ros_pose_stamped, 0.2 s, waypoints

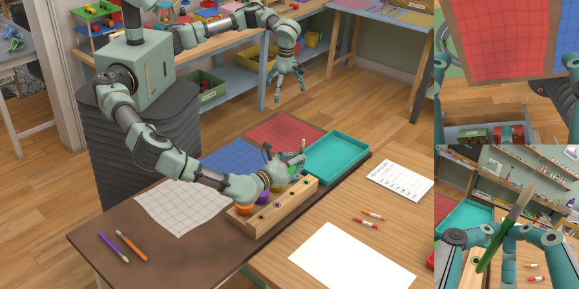R 690 -171 198, 47 88 -1, 88 -47 -8, 7, tips 0 -17 146, 8 6 143, -3 6 144. L 518 231 204, 0 0 -100, 0 -100 0, 142, tips 0 82 147, 71 -41 147, -71 -41 147. Base. Camera 869 -1228 1009, -32 74 -59, 92 39 -1
right_pose: {position: {x: 0.6903, y: -0.1711, z: 0.1982}, orientation: {x: -0.623, y: -0.344, z: -0.587, w: 0.386}}
right_gripper: {position: 0.0069}
right_thumb: {thumb_x: 0.0000, thumb_y: -0.0173, thumb_z: 0.1465}
right_index: {index_x: 0.0080, index_y: 0.0062, index_z: 0.1432}
right_middle: {middle_x: -0.0032, middle_y: 0.0062, middle_z: 0.1441}
left_pose: {position: {x: 0.5176, y: 0.2312, z: 0.2041}, orientation: {x: -1.000, y: 0.000, z: 0.000, w: 0.001}}
left_gripper: {position: 0.1421}
left_thumb: {thumb_x: 0.0000, thumb_y: 0.0820, thumb_z: 0.1466}
left_index: {index_x: 0.0711, index_y: -0.0410, index_z: 0.1465}
left_middle: {middle_x: -0.0711, middle_y: -0.0410, middle_z: 0.1465}
base: {forward: 0.0000, left: 0.0000, turn_left: 0.000}

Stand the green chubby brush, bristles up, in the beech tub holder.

right_pose: {position: {x: 0.7094, y: -0.1193, z: 0.1742}, orientation: {x: -0.597, y: -0.387, z: -0.582, w: 0.395}}
right_gripper: {position: 0.0000}
right_thumb: {thumb_x: 0.0000, thumb_y: 0.0010, thumb_z: 0.1371}
right_index: {index_x: -0.0057, index_y: -0.0031, index_z: 0.1334}
right_middle: {middle_x: 0.0120, middle_y: -0.0074, middle_z: 0.1315}
left_pose: {position: {x: 0.5171, y: 0.2306, z: 0.2043}, orientation: {x: -1.000, y: 0.000, z: 0.000, w: 0.000}}
base: {forward: -0.0002, left: -0.0007, turn_left: 0.000}
